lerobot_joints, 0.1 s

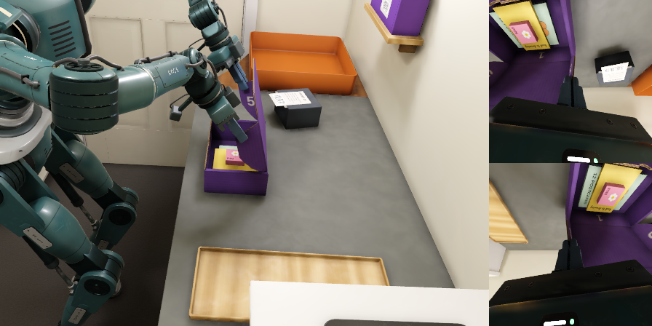R joints 101 43 -110 116 58 -61 65, 515 -136 183, 55 11 -82, -30 95 -7, 2. L joints 112 34 -123 111 64 -50 67, 526 109 182, 54 -14 -83, 36 93 7, 2. Torso joints 395. Base. Camera 474 -954 738, 5 79 -61, 100 -2 7
{"right_j1.pos": 101.1, "right_j2.pos": 43.1, "right_j3.pos": -110.1, "right_j4.pos": 115.7, "right_j5.pos": 58.1, "right_j6.pos": -60.8, "right_j7.pos": 65.3, "right_grip.pos": 2, "left_j1.pos": 111.5, "left_j2.pos": 34.0, "left_j3.pos": -122.9, "left_j4.pos": 111.2, "left_j5.pos": 64.3, "left_j6.pos": -50.2, "left_j7.pos": 67.0, "left_grip.pos": 2, "t1.pos": 395.3, "forward.pos": 0.0, "left.pos": 0.0, "turn_left.pos": 0.0}

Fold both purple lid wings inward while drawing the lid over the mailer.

{"right_j1.pos": 98.0, "right_j2.pos": 41.9, "right_j3.pos": -109.8, "right_j4.pos": 119.8, "right_j5.pos": 47.7, "right_j6.pos": -66.0, "right_j7.pos": 80.6, "right_grip.pos": 0, "left_j1.pos": 108.5, "left_j2.pos": 32.8, "left_j3.pos": -122.2, "left_j4.pos": 115.2, "left_j5.pos": 52.7, "left_j6.pos": -56.5, "left_j7.pos": 84.6, "left_grip.pos": 0, "t1.pos": 395.2, "forward.pos": 0.1, "left.pos": 0.0, "turn_left.pos": 0.0}
